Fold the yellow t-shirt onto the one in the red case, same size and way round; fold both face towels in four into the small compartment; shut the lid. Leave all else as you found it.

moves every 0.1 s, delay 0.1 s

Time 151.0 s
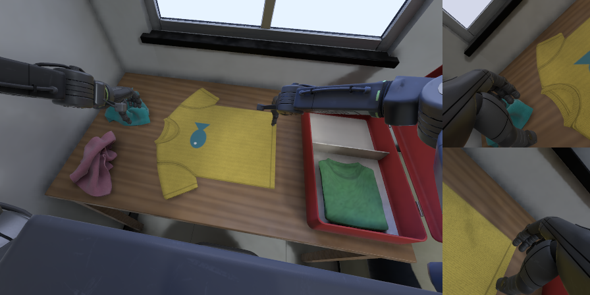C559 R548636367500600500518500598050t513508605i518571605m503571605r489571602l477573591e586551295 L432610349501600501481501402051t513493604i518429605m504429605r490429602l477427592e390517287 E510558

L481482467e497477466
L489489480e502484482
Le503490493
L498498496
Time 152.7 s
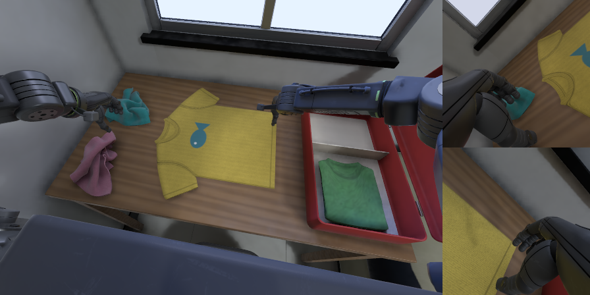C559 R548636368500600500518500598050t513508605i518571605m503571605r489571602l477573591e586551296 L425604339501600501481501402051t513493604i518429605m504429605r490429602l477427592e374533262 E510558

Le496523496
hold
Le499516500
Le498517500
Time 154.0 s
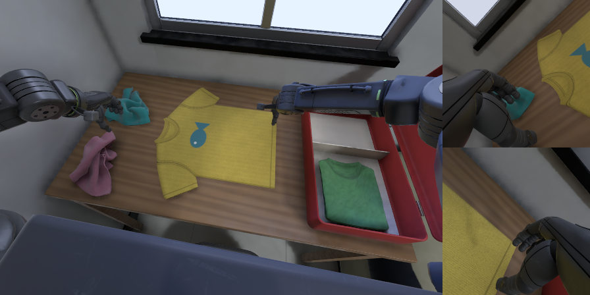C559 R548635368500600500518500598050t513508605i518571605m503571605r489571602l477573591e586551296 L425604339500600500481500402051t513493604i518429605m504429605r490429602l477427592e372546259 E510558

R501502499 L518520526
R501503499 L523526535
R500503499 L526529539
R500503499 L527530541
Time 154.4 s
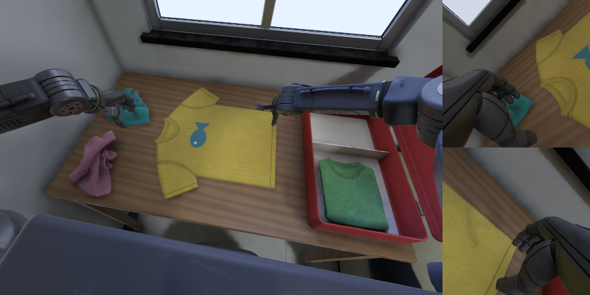C559 R548636368500600500518500598050t513508605i518571605m503571605r489571602l477573591e586551296 L431611348500600500481500402051t513493604i518429605m504429605r490429602l477427592e374551269 E510558

L527531541
R501502498 L527531541
R501502498 L527530542
R501503499 L527530541
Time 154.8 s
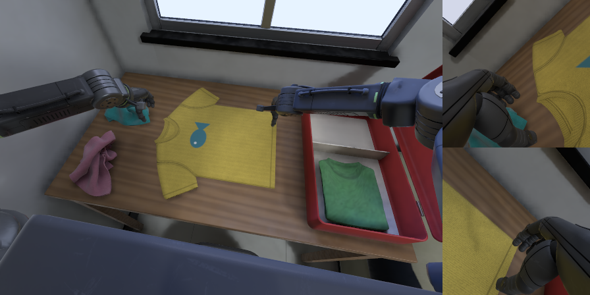C559 R548637368500600500518500598050t513508605i518571605m503571605r489571602l477573591e586552296 L440622363500600499481500402051t513493604i518429605m504429605r490429602l477427592e382560285 E510558

R500503499 L527530541501499500500e536522538
R500504499 L526530540e538520536
R500505499 L523529536
R500508499e499510499 L520528531
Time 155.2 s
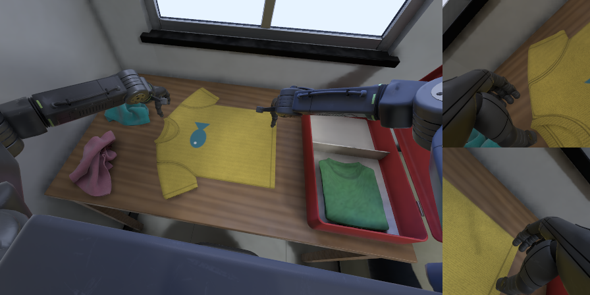C559 R548638368500600500518500598050t513508605i518571605m503571605r489571602l477573591e585553296 L449633377501600499482499402051t513493604i518429605m504429605r490429602l477427592e394568298 E510558

R500512498e500517498 L514527522
R500517498 L509526513
R501517498 L504522506
R501515498 L502516502
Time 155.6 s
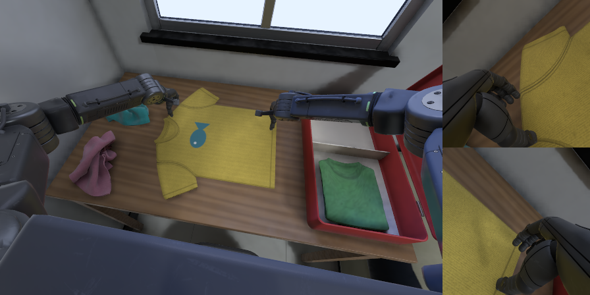C559 R548643367500600500518500598050t513508605i518571605m503571605r489571602l477573591e585557295 L454643384500600499482499402051t513493604i518429605m504429605r490429602l477427592e404573305 E510558

hold
R500504499 L500503499
hold
hold
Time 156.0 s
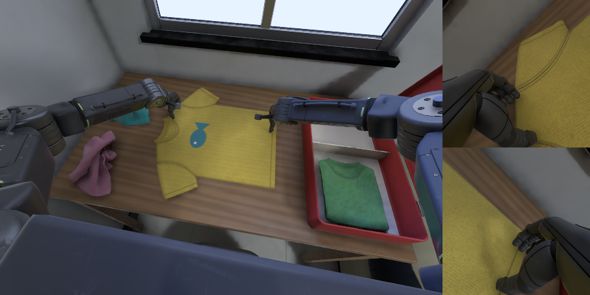C559 R548646367500600500518500598050t513508605i518571605m503571605r489571602l477573591e584561295 L454646385500600500482500402051t513493604i518429605m504429605r490429602l477427592e406576305 E510558

hold
hold
hold
L501498498
hold
L501498498
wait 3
R500501499 L500501499
R500502499 L500502499
R500503499 L500504499
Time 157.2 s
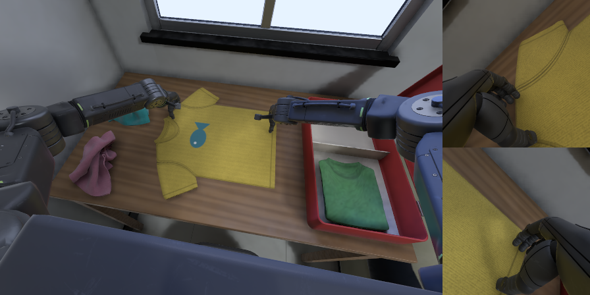C559 R548647368500600500518500598050t513508605i518571605m503571605r489571602l477573591e584561295 L454646385500600500482500402051t513493604i518429605m504429605r490429602l477427592e406576305 E510558

R501503499 L501504499500501501500
R501503499500500501500 L501504498
R501503499 L501503498
R500502499
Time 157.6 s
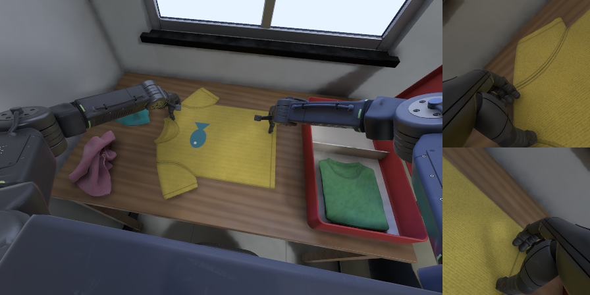C559 R548648368500600500518500598050t513508605i518571605m503571605r489571602l477573591e584562295 L454648385500600500481500402051t513493604i518429605m504429605r490429602l477427592e407576305 E510558

L500501499
hold
hold
hold
Rt500502500i500498500m500498500r500498500l500498500 Lt500497500i500503500m500503500r500502500l500502500
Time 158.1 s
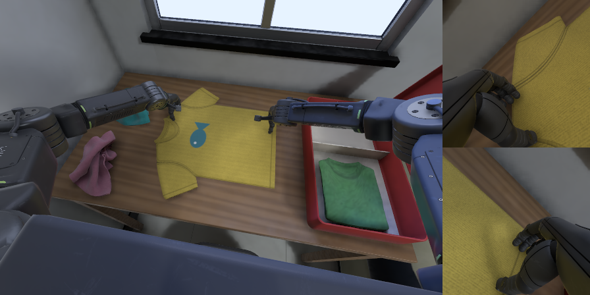C559 R548648368499600500518500598050t513508605i518571605m503571605r489571602l477573591e584562295 L454649385500600500481500402051t513493604i518429605m504429605r490429602l477427592e407577306 E510558

Rt501509499i500494500m500497500r500493500l500493500 Lt500488500i500506500r500505500l500506500
Rt501520497i500489499m500494499 Lt501476496i500512499m500506499r500505500
Rt502527494i500485498m500492498r500494500l500495500 Lt502471493i500515498m500508498r500506500l500505500
Rt501518496i500489499m500492499r500494500l500495500 Lt501482495m500508499r500507500l500506500
Rt500505499m500494500r500493500l500493500 Lt500496500m500507500r500509500l500508500
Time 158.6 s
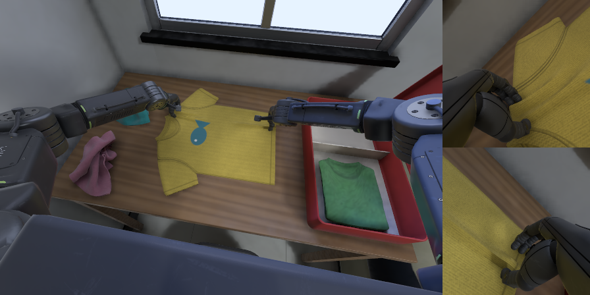C559 R548648368499600500518500598025t514525602i518561604m503565604r489565602l477566591e584562295 L454649385500600500481500402022t514472602i518440605m504435604r490434602l477433592e407577305 E510558

Rt499497502m500496501r500493500l500493500 Lt499505502i500501500r500507500l500507500
Rt499493503i500501501m500499501r500498500l500497500 Lt499508503i500498501m500501501r500502500l500502500
Rt499488503i500506501m500503501r500503500l500503500 Lt499513503i500494502m500497501r500496500l500496500
Rt499486502i500508501m500505500r500507500l500507500 Lt499515503i500492502m500495501r500493500l500493500
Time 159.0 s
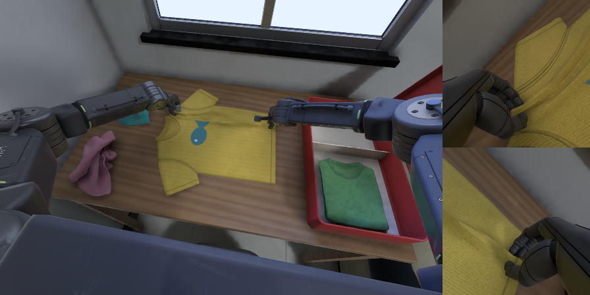C559 R548648368499600500518500598015t513530602i518555604m503559605r489557602l477559591e584562295 L454649385500600500481500402014t513470602i518445604m504442604r490443602l477441592e407577305 E510558

Rt499487502i500508501m500505501 Lt499512502i500493501
Rt500489501i500506501 Lt500507501i500495500m500497500
Ri500505501m500502501 Lt500504500
Rt500495500i500503500m500502500 Li500498500
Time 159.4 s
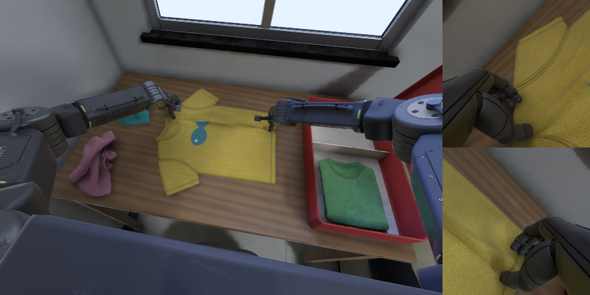C559 R548648368499600500518500598035t512516605i518563605m503564605r489564602l477566591e584562295 L454649385500600500481500402034t512484605i518437606m504437605r490436602l477434592e407577306 E510558

Rt500501500i500499500m500499500r500498500l500498500 Lt500499500i500501500m500502500r500502500l500502500
Rt500510499i500495499m500498500r500494500l500494500 Lt501492499i500503499r500506500l500506500
Rt501522496i500488498m500494499 Lt501484497i500508499m500504499
Rt503532490i500483496m500492498 Lt502477494i500511498m500505499
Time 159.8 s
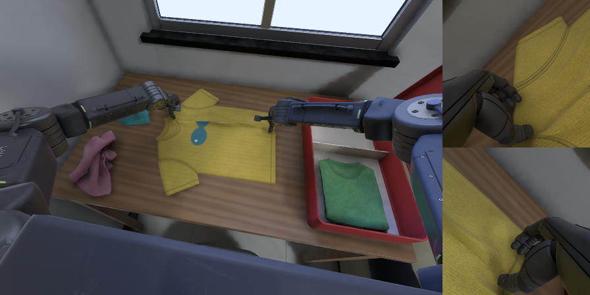C559 R548648368499600500518500598036t513514605i517563605m503563605r489562602l476564591e584562295 L454649385500600500481500402033t513483604i518437605m504437605r490438602l477436592e407577306 E510558

Rt503529489i500484496m500491498r500496500l500497500 Lt502479493i500512497m500506498r500503500l500503500
Rt502515495i500491498m500493499r500495500l500495500 Lt501486496i500509498m500506499r500504500l500504500
Rt500502500i500495499r500494500l500494500 Lt500496499i500504499r500504500l500504500
Rt499497502i499496499r500495500l501494500 Lt500502501i500502500r500504500l500504500
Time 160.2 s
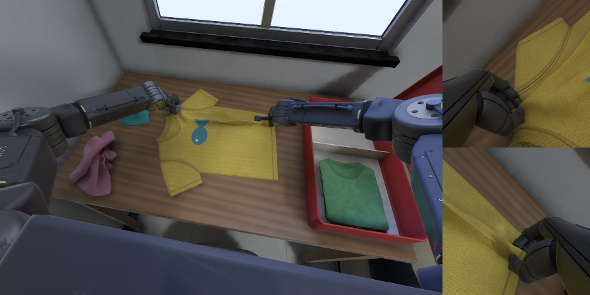C559 R548649368499600500518500598000t514540598i518552604m503554603r489556602l476558592e584562295 L454649385500600500481500402002t514461599i518448603m504444604r490443602l477442592e407577305 E510558

Rt499495503i499497500m500499501r500495500l501495500 Lt499502501m500502500r500504500l500504500
Rt499494503i500498500m500500501 Li500502500
Rt500497502i500498500m500499501l500498500 Lt500497500i500503500m500502500
Rt501506498i500494499m500497500r500498500l500498500 Lt502487494i499509497m500505499r500501500l500501500
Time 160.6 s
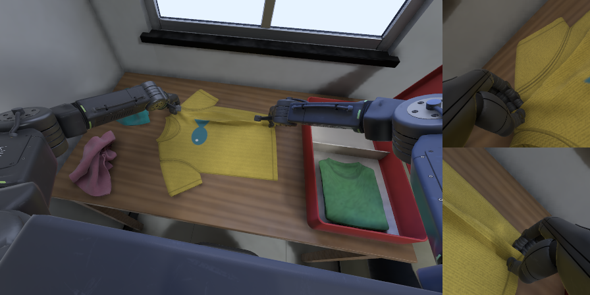C559 R548648368499600500518500598003t513535602i517551604m503553604r489550602l477551592e584562295 L454649385500600500481500402002t514463600i518449603m504446604r490448602l477447592e407577305 E510558

Rt501511496i500493498m500496499r500498500 Lt503479488i499514495m500507498r500502500l500501500
Rt502519491i499488496m500493498r500498500l500498500 Lt504477485i499516493m500508497l500502500
Rt503522488i499486494m500493497r500498500l500498500 Lt504477485i499517493r500502500
Rt504527483i499482492m500492496r500498500l500498500 Lt504477485i499518492m500507497r500502500l500502500
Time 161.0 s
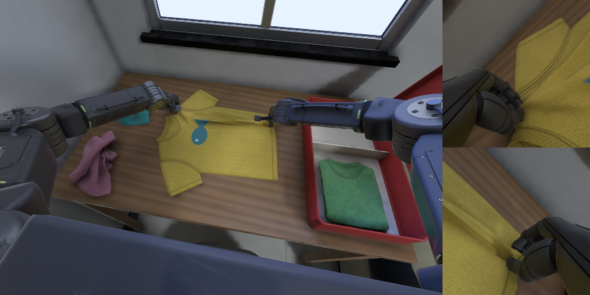C559 R548648368499600500518500598000t513537602i518549604m503550604r489548602l477549592e584562295 L454649385500600500481500402000t513460600i517449604m503450603r490450602l477448592e407577305 E510558

Rt505527483i500481492m501492497r500498500l500498500 Li501519492l500502500
Rt505528482i499480491 Lt506477485
Rm501491496r500498500l500498500 Lr500501500
Rt505527482i500478490 Lt505477485i502520492m501507498r500501500l500501500
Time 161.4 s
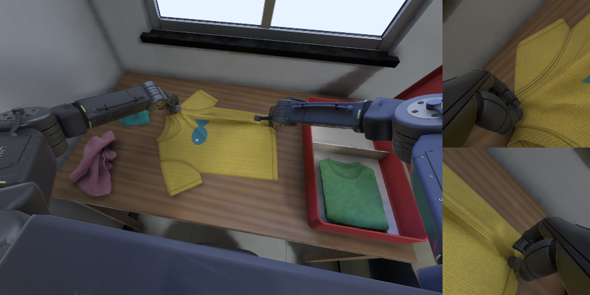C559 R548648368499600500518500598000t513539601i516550605m504548604r489546602l477547592e584562295 L454649385500600500481500402000t512459600i515448604m503451603r490452602l476450592e407577305 E510558

Rt504527482m500490496r500498500 Lm501507498
Rl500499500 Lt505476484i501521491r500501500
Ri498478490 Lm501508497r500502500l501501500
Rt505528481r500499500l500499500 Lt505475484i501522491
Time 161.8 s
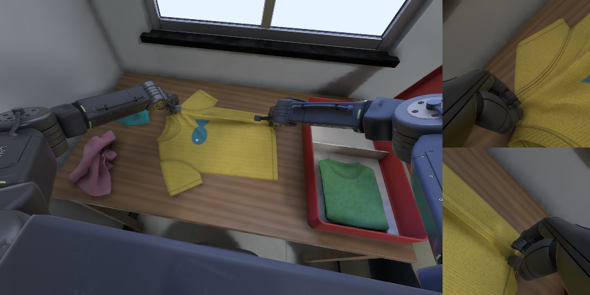C559 R548648368499600500518500598000t513539601i518549605m503548605r489544602l477546592e584562295 L454649385500600500481500402000t513459600i516449605m503452604r490453602l476451592e407577305 E510558

Rm501490495l500499500 Ll500502500
Ri498477489r500499500 Lt504479486m500507497r500501500
Rl500499500 Li498522490r500501500l500502500
Lt506479485
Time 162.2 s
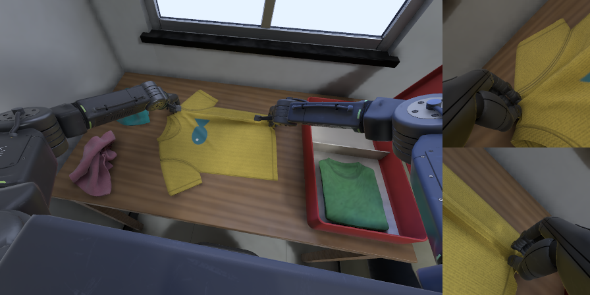C559 R548648368499600500518500598000t514540601i518549605m505547605r489543602l477544592e584562295 L454649385500600500481500402000t512455599i518449605m503454603r490455602l477453592e407577306 E510558

Lt506478485i498523490m501508497r500501500
hold
R501499498 L501498499r500501500l500501500
R501496498 L501495499t505477484i496523489m502508496r500502500
R501491499m499489495 L501489499l500501500
R501484500500501499500 L501483500l500501500
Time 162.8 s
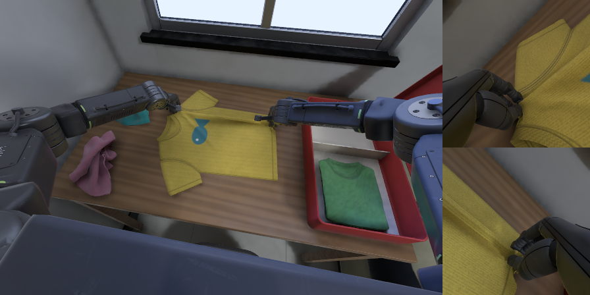C559 R548648368499600500518500598000t514540601i519549606m505547605r489542602l477544592e584562295 L454648385500600500481500402000t513455599i520450606m503455604r490456602l477455592e407576305 E510558

R501478500501501499500 L501476500501500499500
R501472500502500499500t505528481r500499500 L500471501502500499500
R501468501504500499500l500499500e507481499 L500467501504500499500
R501464502505500499500e507479499 L501464502505500499500
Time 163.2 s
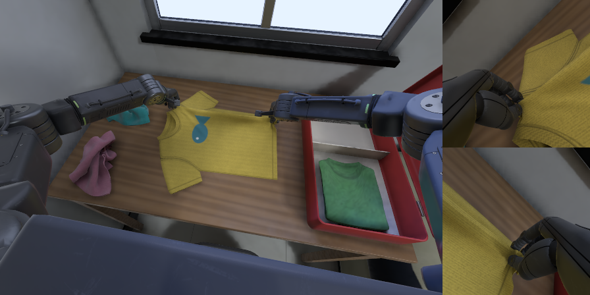C559 R548641368500600501519499598000t513540601i519549606m502546605r489542602l477544592e586558295 L454641385500600501481501402000t514455599i521450606m504454604r490458602l477456592e405574305 E510558

R501461502506500499500e507477498 L501460503506499499500e491486498
R501458503506500499500t505528481 L501458503507500499500e491484498
R501460503506500499500 L501460503507500499500
R501467502506500499500 L501467502506500499500
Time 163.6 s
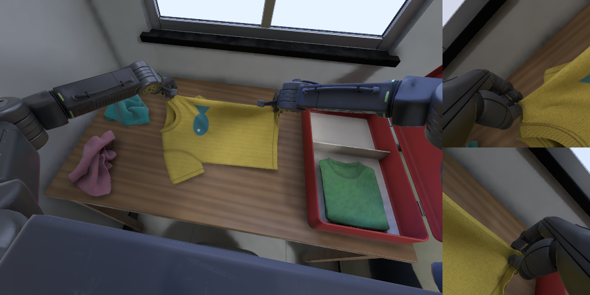C559 R548628369502600508519492598000t513540601i519549606m502546605r489541602l477543592e589550294 L455628386501600508482508402000t514455599i521450606m504454604r490458602l477456592e401569304 E510558

R501477501i498476489 L501476501
R501487500
R500495499501500500500t505529481m502490495
R501498499i499476488r500499500
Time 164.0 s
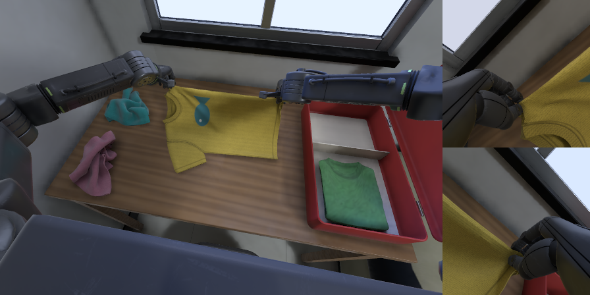C559 R548619370503599513519487597000t513540601i517549606m502546605r489541602l477543592e591546293 L455619388502599513482513403000t514455599i521450606m504454604r490458602l477456592e399566303 E510558

hold
Rm502489494l500499500
Ri499475488
hold
Rt505529480
hold
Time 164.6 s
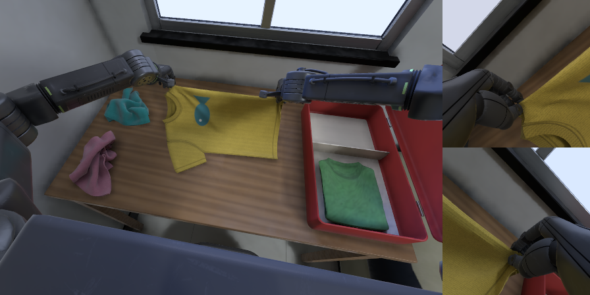C559 R548619370503599513519486597000t513541602i518549606m504546605r489541602l476542592e591546292 L455619388502599513482513403000t514455599i521450606m504454604r490458602l477456592e399566303 E510558

R500497500 L500496500501500500500
R501490502502500499500 L501489502503500499500
R501480505504500499500 L501480505505500499500
R502469508507500499500 L502469508507500499500
R503462510508500499500e502483497 L502461510508500499500
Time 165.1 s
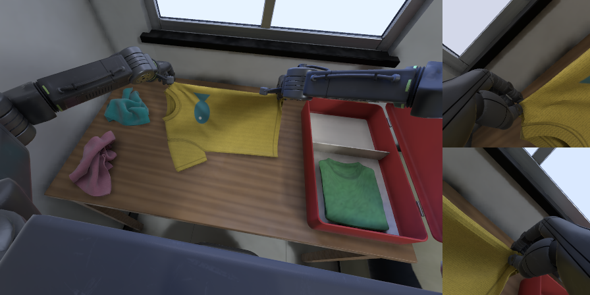C559 R549615372504599516519484597000t513541602i518549606m504546605r489541602l476542592e591545292 L455615389503599516482517403000t514455599i521450606m504454604r490458602l477456592e398566303 E510558

R503458511509499499500e502482497 L503457512509500498500
R503457512509499498500e501482497 L503456512510500498500
R502457512509500498500e500485498 L503457513510500498500
R502458513509500498500e499485498 L503458513509500498500
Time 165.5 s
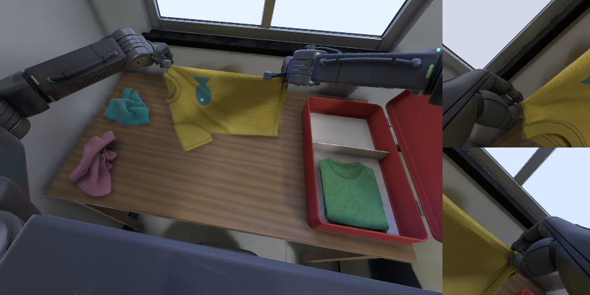C559 R549601377505596526518473595000t513541602i518549606m504546605r489541602l476542592e593539291 L456601394505596527482527405000t514455599i521450606m504454604r490458602l477456592e398562304 E510558

R503460512508500499500e498487499 L503459513508500499500
R503460513508500499500e498486498 L503460512507500499500
R503461512507500499500e497487499 L503461512507500499500
R503462512507500499500e496487499 L503461512507500499500
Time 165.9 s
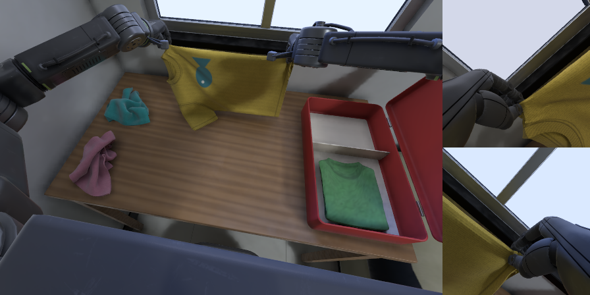C559 R550587382507593535517464592000t513541602i518549606m504546605r489541602l476542592e593533290 L457587399507593535483536408000t514454599i521450606m504454604r490458602l477456592e399559305 E510558

R503463512506500499500 L503463512506500499500
R503463513506500499500 L503462512506500499500
R503462513506500499500 L503462513506500499500
R503463513506500499500 L502462513506500499500e509486508
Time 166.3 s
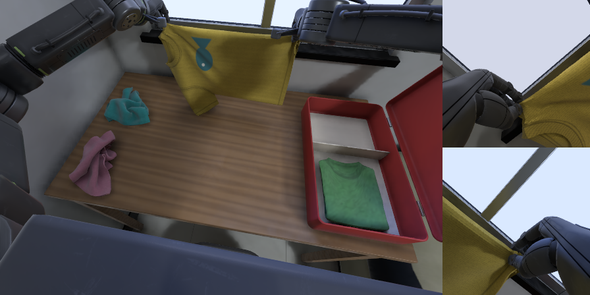C559 R551574387508591542517458589000t513541602i518549606m504547605r489541602l476542592e591529289 L458574404508590542483543411000t514454599i521450606m504454604r490458602l477456592e401555307 E510558

R503463512506500499500 L503463512506500499500
R503465511505500499500e492489501 L503465511506500499500
R502471509505500499500e492489501 L502471509505500499500
R501478506e493493502 L502478506
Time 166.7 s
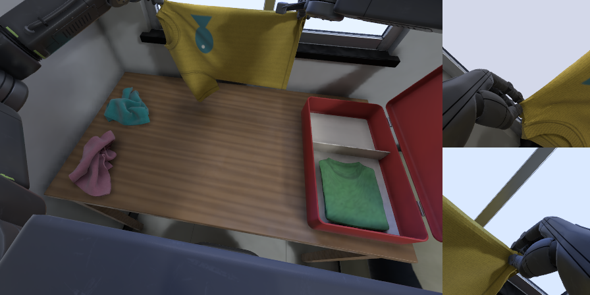C559 R552561391509588547516452586000t513541602i518549606m504547605r489541602l476542592e590525289 L459561409509587548484549414000t514454599i521450606m504454604r490458602l477456592e404551310 E510558

R501489503e496498502 L501488503502500500500
hold
L501498499
hold
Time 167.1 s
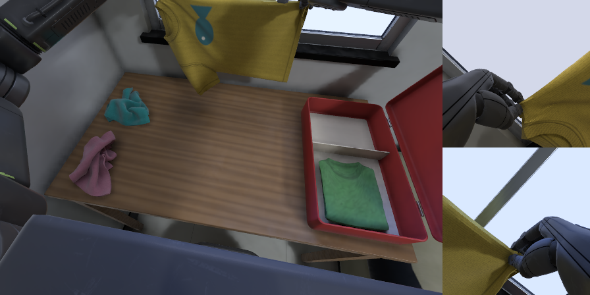C559 R552558393510587549516450585000t513541602i518549606m504547605r489541602l476542592e588523289 L459558410510586550484550415000t514454599i521450606m504454604r490458602l477456592e405549311 E510558

hold
L500499498
hold
hold
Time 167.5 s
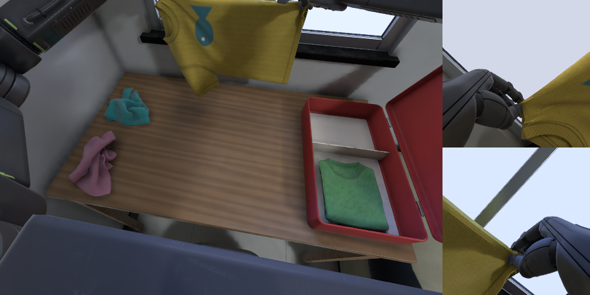C559 R552558393510587549516450585000t513541602i518549606m504547605r489541602l476542592e588523289 L459557410510586550484551415000t514454599i521450606m504454604r490458602l477456592e405549311 E510558

L500500498
hold
hold
hold
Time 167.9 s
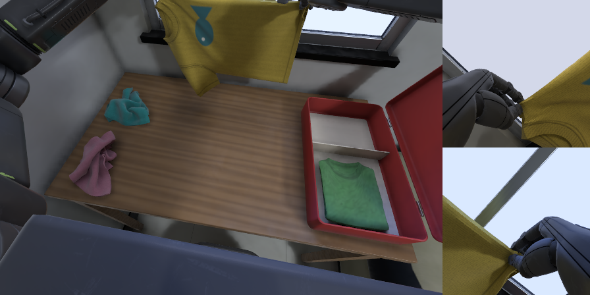C559 R552558393510587549516450585000t513541602i518549606m504547605r489541602l476542592e588523289 L459558410510586550484551415000t514454599i521450606m504454604r490458602l477456592e405549310 E510558

hold
R501503497 L500503497
R500508496 L500508496
R500515493 L500515493
R499520490500500501500 L500520491
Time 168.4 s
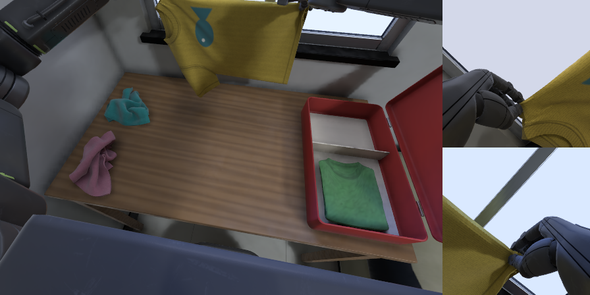C559 R552559393510587549516450585000t513541602i518549606m504547605r489541602l476542592e589524289 L459559410510586550484550415000t514454599i521450606m504454604r490458602l477456592e404550310 E510558

R498523484 L499523485499500500500
R497522478 L498522479
R497520472e511506495 L496520473
R495518468e511502493 L496518469
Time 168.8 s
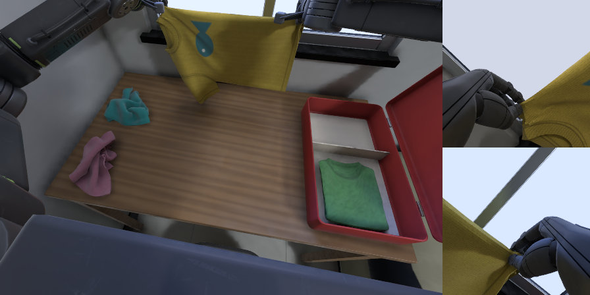C559 R552567388509587549516450585000t513541602i518549606m504547605r489541602l476542592e592527288 L458567406509587549484550415000t514454599i521450606m504454604r490458602l477456592e401553307 E510558

R495518468 L495518468
R495520468499499500500 L495520468499500500500
R496522470498499499500 L496522470
R496524472498498499500 L496523472498500500500
